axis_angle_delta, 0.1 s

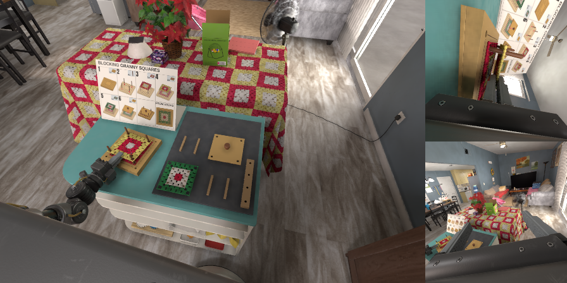R 466 -424 1402, 86 50 -7, 51 -86 6, 110. L 488 543 856, 98 -12 -12, 12 -2 99, 5. Base. Camera 123 20 1585, 59 17 -79, 27 -96 0

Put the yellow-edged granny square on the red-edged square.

left position: 0.0 0.0 0.0; gripper: 1.9
base: 0.0 0.0 0.0
